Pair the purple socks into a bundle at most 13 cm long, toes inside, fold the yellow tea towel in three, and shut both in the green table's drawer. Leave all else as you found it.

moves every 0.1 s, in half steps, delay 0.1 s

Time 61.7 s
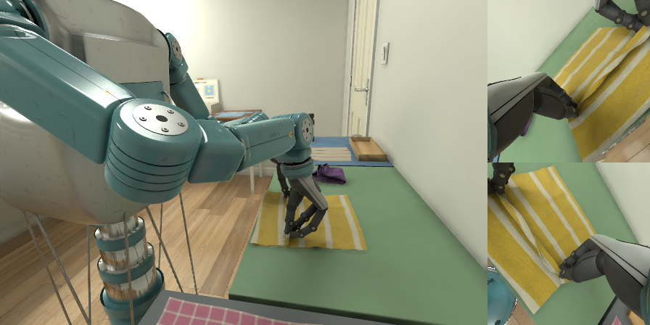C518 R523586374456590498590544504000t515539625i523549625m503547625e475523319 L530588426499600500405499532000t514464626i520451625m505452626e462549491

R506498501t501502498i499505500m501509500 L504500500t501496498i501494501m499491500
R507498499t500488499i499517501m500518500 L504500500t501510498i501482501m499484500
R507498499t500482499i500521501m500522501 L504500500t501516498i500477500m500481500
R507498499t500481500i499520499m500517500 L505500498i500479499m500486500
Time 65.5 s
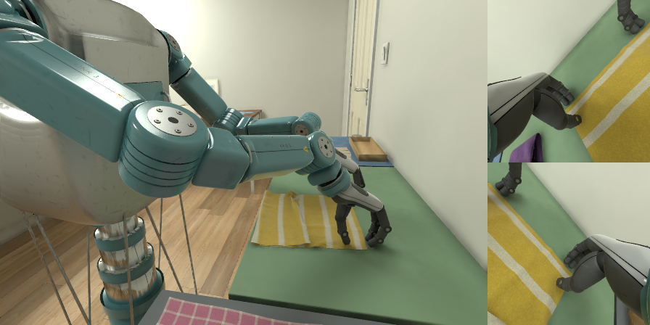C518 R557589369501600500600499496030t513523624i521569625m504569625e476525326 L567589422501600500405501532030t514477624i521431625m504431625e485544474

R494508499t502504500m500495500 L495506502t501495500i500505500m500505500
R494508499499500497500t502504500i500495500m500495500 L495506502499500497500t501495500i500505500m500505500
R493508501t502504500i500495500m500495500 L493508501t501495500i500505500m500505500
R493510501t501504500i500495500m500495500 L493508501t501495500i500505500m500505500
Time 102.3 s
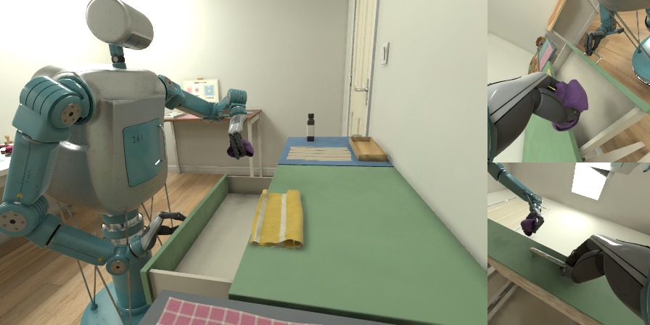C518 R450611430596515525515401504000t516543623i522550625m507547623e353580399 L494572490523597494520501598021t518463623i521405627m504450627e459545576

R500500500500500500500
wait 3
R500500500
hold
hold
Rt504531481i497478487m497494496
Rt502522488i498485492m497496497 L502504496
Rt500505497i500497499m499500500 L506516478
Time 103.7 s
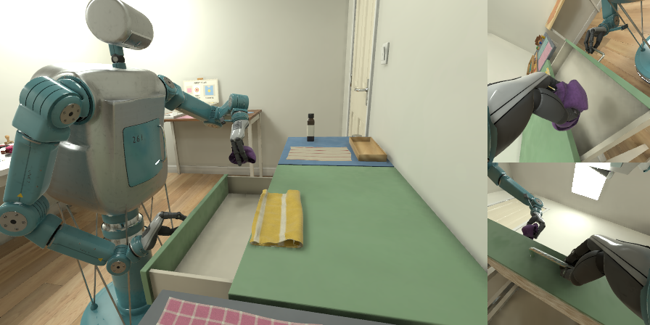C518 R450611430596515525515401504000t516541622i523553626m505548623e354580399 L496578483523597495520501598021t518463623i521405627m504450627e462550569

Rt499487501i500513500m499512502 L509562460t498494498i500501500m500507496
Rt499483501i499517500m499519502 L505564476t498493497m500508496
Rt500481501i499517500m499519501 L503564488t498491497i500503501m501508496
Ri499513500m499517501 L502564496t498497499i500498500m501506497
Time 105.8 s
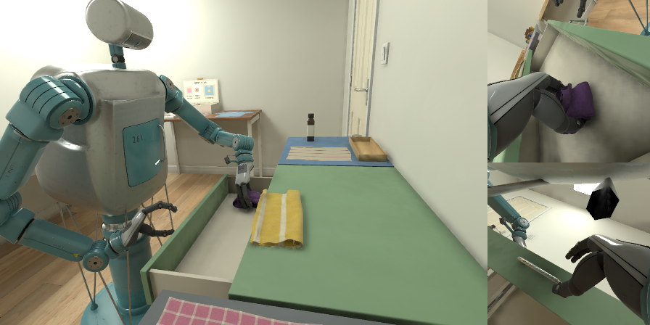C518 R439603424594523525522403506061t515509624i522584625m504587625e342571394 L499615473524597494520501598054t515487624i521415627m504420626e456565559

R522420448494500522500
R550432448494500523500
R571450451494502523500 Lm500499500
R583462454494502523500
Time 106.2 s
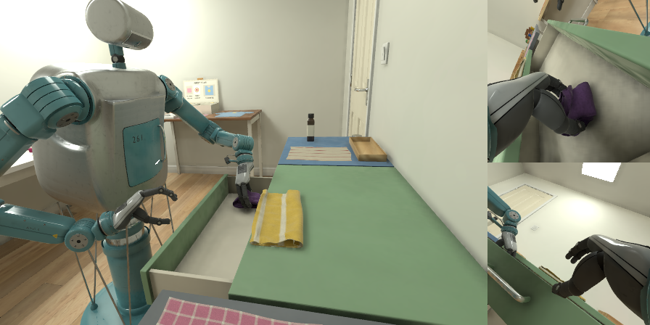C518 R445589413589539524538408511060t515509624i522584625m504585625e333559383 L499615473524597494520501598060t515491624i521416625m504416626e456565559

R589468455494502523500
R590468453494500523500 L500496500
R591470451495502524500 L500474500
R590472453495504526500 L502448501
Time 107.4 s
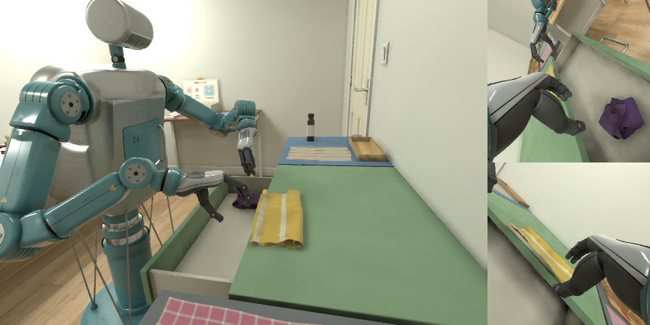C518 R491578387549587505587450505060t515509624i522584625m504585625e380574361 L503579465524597494516502599060t515491624i521416625m504416625e470556553

R543494474497514525500 L510486459488466503500
R531496481498510519500 L506496463487464500500
R516498490 L504500467487464500500
L503502469486464502500
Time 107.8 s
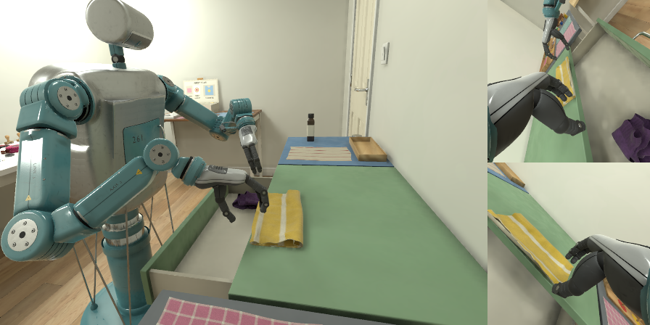C518 R499577382534594500594466498060t515509624i522584625m504585625e398573360 L506577456524597492490511599060t515491624i521416625m504416625e471559546

R500500500 L504502467486466502500
L504502467488466501500
L504502467488464501500
L504502467488464501500
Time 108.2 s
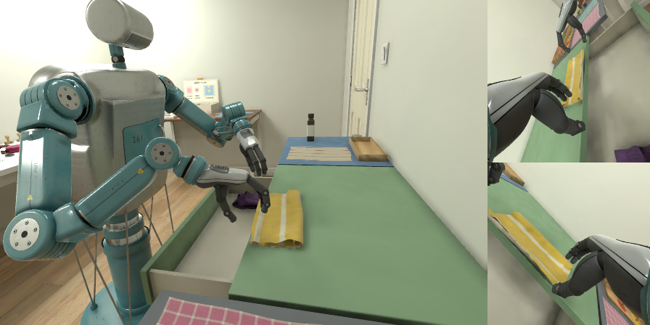C518 R499577382534594500594466498060t515509624i522584625m504585625e399573360 L507577449525596489466519592060t515491624i521416625m504416625e468565540

L504502467488464501500
L505500465488466501500
L505500465488466503500
L504502467488464503500
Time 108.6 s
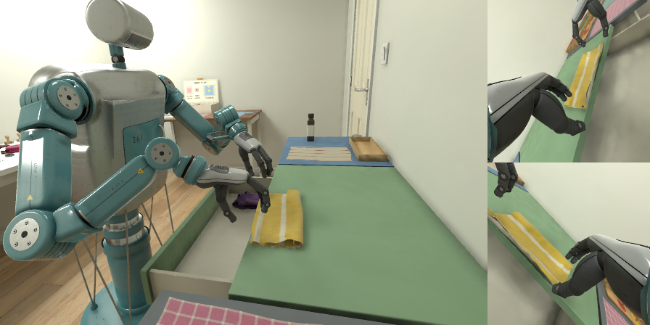C518 R499577382534594500594466498060t515509624i522584625m504585625e399573360 L508577443527596488446525580060t515491624i521416625m504416625e465570530

L506502468488464501500e486512454
L504502467488464501500e495504458
L504502467487466500500e492504455
L504502467488466501500e486508449
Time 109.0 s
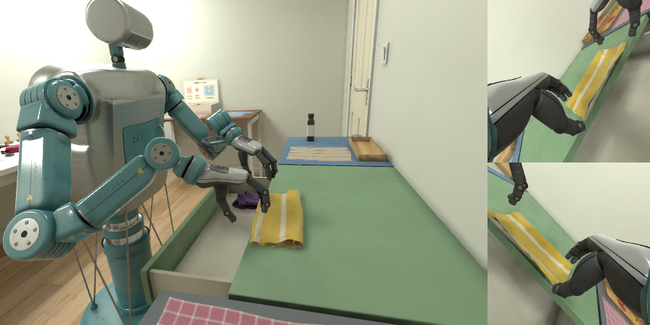C518 R499577382534594500594466498060t515509624i522584625m504585625e399573360 L509577435528595486425531558060t515491624i521416625m504416625e462573520

L504500471491470500500
R500500500 L503500479493478501500
L501502489496488500500
hold
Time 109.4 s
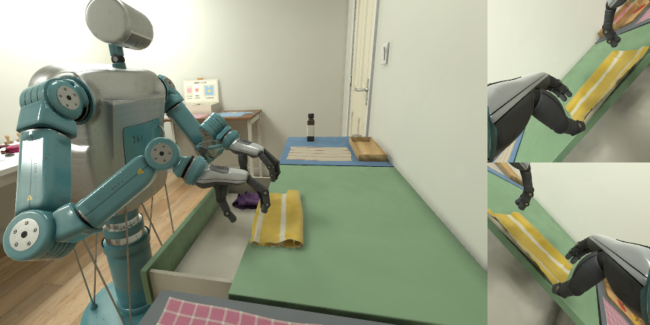C518 R499577382534594500594466498060t515509624i522584625m504585625e399573360 L510577430530594485415534541060t515491624i521416625m504416625e460574511

L500500500
hold
Ri500499500 Lt500499500i500501500m500501500
R502508501499500497500t500501500 L502508501497500497500t500495500i500505500m500505500
R503518499500502491500t500510499i499493500m500496499 L500518500495500491500
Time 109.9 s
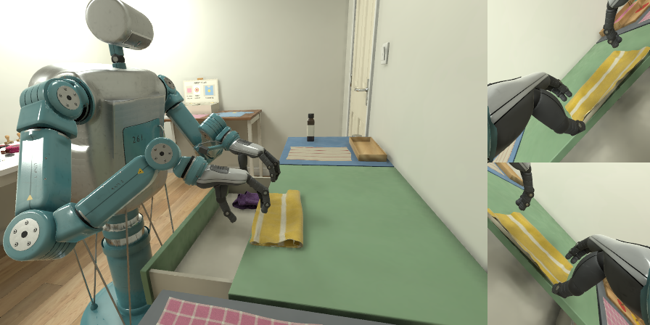C518 R499577382535594500594465498060t515509624i522584625m504585625e399573360 L510578429531594485415534540059t515491624i521417625m504416626e459574510

R503532499500502485500t500502500i500498500m500497500 L500530500493498486500t500499500i500501500m500501500
R503540499498502479500t500509500i500493500m500496500 L498538499491498481500t500495500i500503500m500501500
R503542499498502479500t500498500i500501500m500499500 L498540499491498481500t500498500i500501500m500502500
R503540499498502481500 L497538501492500483500t500495500i500504500
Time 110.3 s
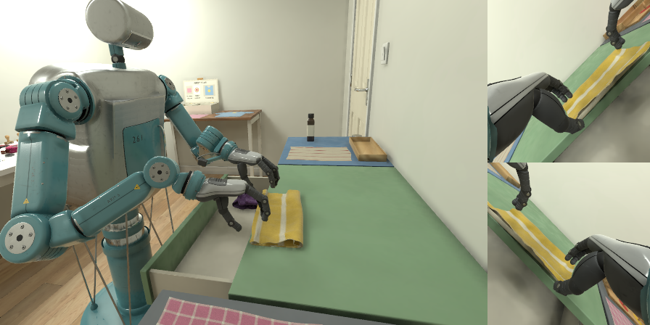C518 R500584382545589499589455497049t515516624i521578625m504581625e392576363 L510584429541589481419545537051t515486624i521421625m504419626e455578514

R503536499500502487500i500503500 L500534500495500487500t500489499i500508499m500506499
R505534498 L503532499497500492500t499500500i500499500m500501500
R505530498499500497500 L505528498i500497500
R504528500 L504530500t500506500m500498500
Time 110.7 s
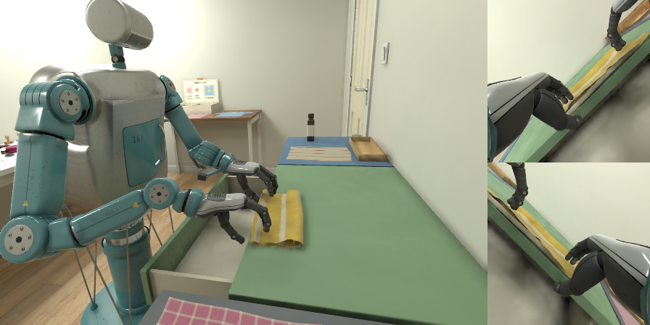C518 R501591382552585498585448497053t515513624i521581625m504581625e386579368 L511591429548585478423553535041t515480624i521425625m504423625e450581517

R502520501 L502522501t500503500
R502510501 L500510500
hold
R501506498 Li500501500
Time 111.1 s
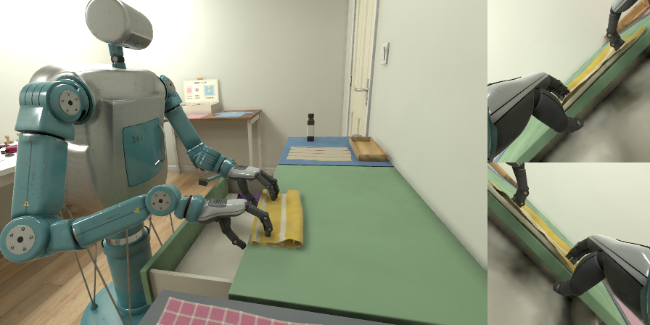C518 R502594382553585497585447497053t515513624i521581625m504582625e386580370 L511594429549584478423554535048t515485624i521421625m504421625e449581518

Rm500499501
Rt500504500i500497500m500497500 Lt500496500i500503500m500503500
R500504500t500505500i500495500m500495500 L501502498t500495500i500505500m500504500
R499502502t500505500m500495500
R497502503t500504500i500495500 L498500499t500496500i500505500m500505500
R497502503t500504500i500495500m500495500 L498500499t500496500i500505500
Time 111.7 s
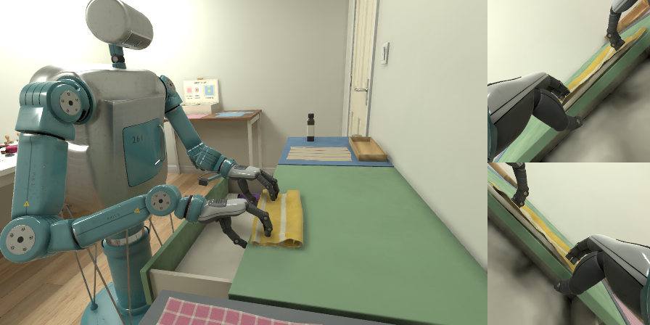C518 R502594382553585497585447497048t515517624i521579625m504580625e386580370 L511594429549584478423554535043t515481624i521423625m504423625e449581518

R497502503i500495500m500495500 L496500498i500505500m500505500
R497500503t500503500i500495500m500495500 L496498498t500497500i500505500m500505500
Rt500503500i500495500m500495500 Lt500497500i500506500m500505500
R497500501t500503500i500495500m500495500 L498498499t500496500i500506500m500505500
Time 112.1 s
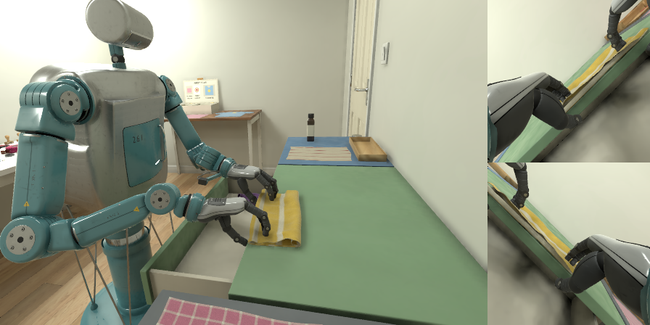C518 R501593383553585497585447497041t515520624i521576625m504577625e385580370 L511593429549584478423553535035t515477624i521427626m504426625e449581517

R495500502t500503500i500495500m500495500 L498498499i500506500m500505500
R495500502t500503500i500494500m500494500 L499498497t500496500i500507500m500505500
R497500503t500503500i500494500m500494500 L497498497t500496500i500507500m500505500e506496501
R497500503t499503500i500494499m500494499 Lt500496500i500508499m500505500
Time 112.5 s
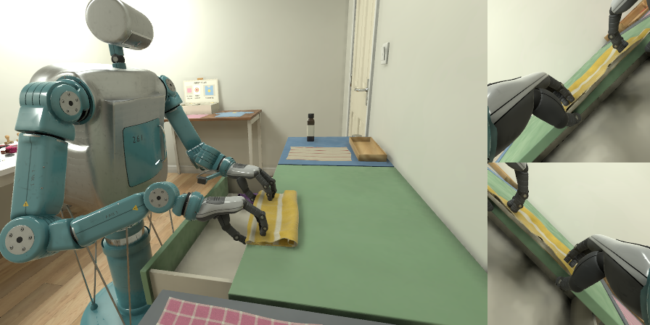C518 R500593383553585497585447497033t516524624i521572626m504573626e385580370 L510592428549585478423553535027t515473624i521432626m504431626e449581517

R497500503502500501500t499503500i500493499m500494499 L498500499t500496500i500508499m500506500
R497500503t500503500i500494499m500494499 L498498499t500496500i500508499m500506500
R497498503t500504500i500495500m500495500 L496498498t500496500i500507499m500506499
Rt500504500i500496500m500495500 Lt500496500i500507499m500506499
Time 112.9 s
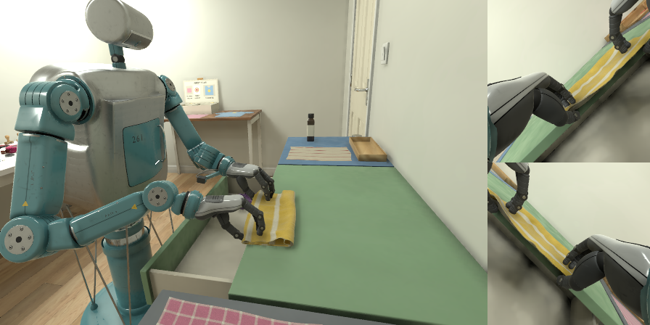C518 R500592383553585498585447497024t515527624i521566625m504567625e384580370 L510591428549585478423553535016t515469624i521439626m504437626e450581517

R497498503t500504500i500496500m500495500 L496500498t500496500i500507500m500506500
Rt500504500i500495500m500494500 L498500499t500495500
R497498503t500504500i500495500m500494500 Lt499495500i500508499m500505500
Rt500504500i500494500m500494500 Lt499495500i500508498m500507499
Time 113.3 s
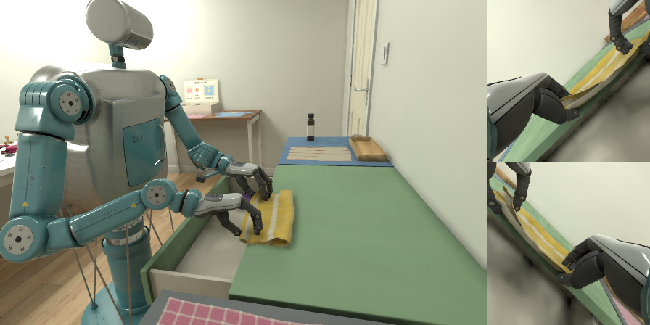C518 R499591384553585498585447497016t515531624i521562626m504563626e384580370 L510591428549585478423553535007t516465625i522444627m504442626e450581517

Rt500504500i500494500m500493499 Lt499494500i499504499m500507499
R500502500t500504500i500494500m501493499 Lt500493500m500507499
Rt500504500i500493499m501493499 Lt500491499m500502499
Rt500505500i500492499m500493499 L499506502t500494498i500505499m501505498
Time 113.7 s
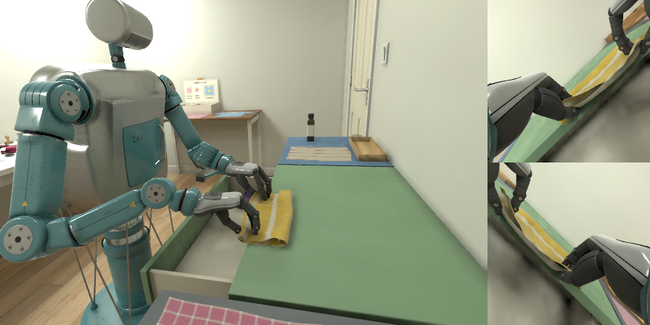C518 R499590384553585498585447497007t515535624i521557626m504558626e384580370 L510590428549584478423554535002t515462626i521446626m503445627e450581516

Rt500505500m500498499 Lt501488496i499510497m501507497
Rt500506500i499497499
Rt499507500
Rt500506499i499493498m500497499
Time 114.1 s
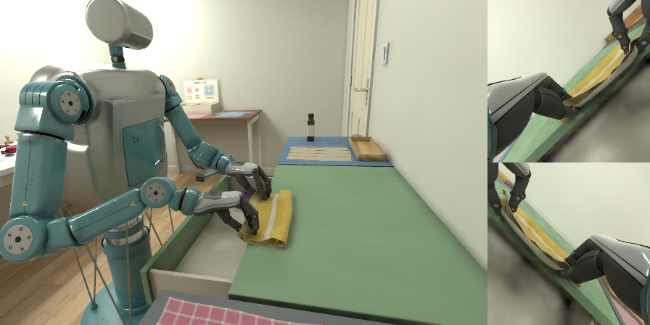C518 R499590384553585498584447497002t516538625i522554627m504556626e384580370 L509590428549584478423554535001t515461626i521447626m504444627e450581517

Rt501512495i499489496m500494498 Lt501488496m500508497
Rt502519492i499484494m500491497 Lt501487495i500510496
Rt502523491i498481493m501491496 Lt501485495i499511496m501508496
R501496498500500509500t502522491 L502496501503500508500t501484495m501508496
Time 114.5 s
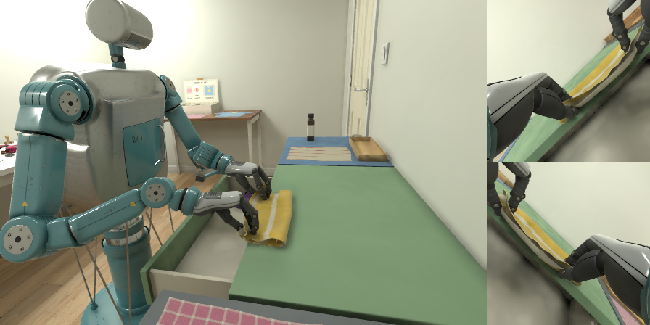C518 R499590384554584498584446497000t515539625i522553626m504555626e384580370 L509590428549584478423554535001t515462626i521447626m503445627e450581517

R503482499500498515500 L504480500507502514500t501484495i498512496
R507462499501496522500 L507460499510504520500t501483494i499513495m500508496
R508444497500494529500 L508444497512506526500t502482494i499514495
R507444499500494529500 L506446496512506526500t502480493m501507497
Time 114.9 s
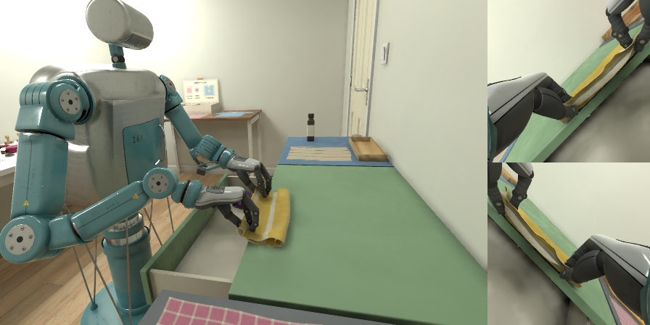C518 R499588384547588498588453498000t513539625i518552626m505553625e390578366 L510588428543588480420547537000t515461625i521447626m504448626e453579514

R505456498501496522500 L503456497510504520500t502479492i499514495
R503474499500498513500 L500474500506502511500t502478492i499515494m501507497
L500488500502502505500t502477491
Lt501476491i496515494m500508496
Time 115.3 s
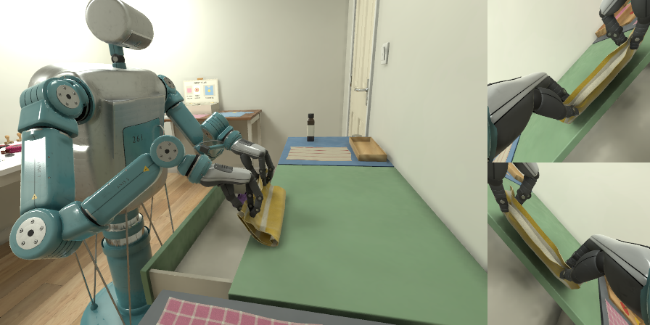C518 R500577384531595500595469501000t513538625i518552626m505553625e402573360 L510577428527595486415531543000t516461626i523448626m504449626e460573508

hold
Li497516493
hold
hold
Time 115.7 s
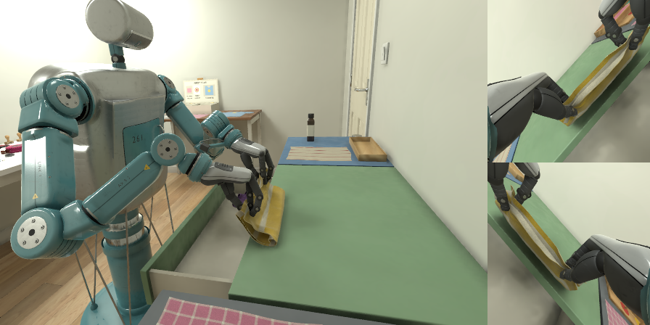C518 R500577384530595500595470501000t513538625i518552626m505553625e402572360 L510577428526595486415530544000t513461625i517447626m503449626e460573508

hold
hold
hold
R500496500500498500500 L500498500
R495480496500496500500 L495482496
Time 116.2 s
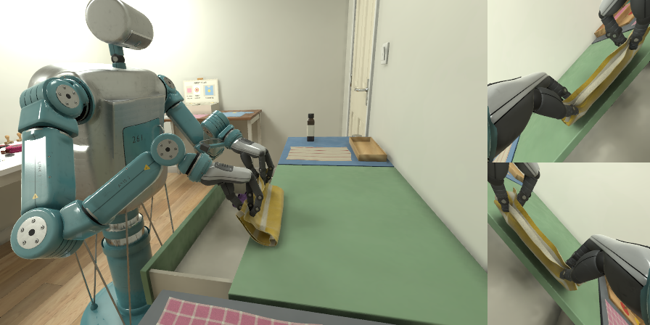C518 R500577384530595500595470501000t513538625i518552626m505553625e402572360 L510577428527595486415530544000t516460625i526449626m503450626e460573508

R487466490501494498500 L487466490499504497500
R469474490500494496500 L468474492498506495500e503498499
R457498498501492494500 L455498497496508494500
R466536502501494494500 L466538502498506495500
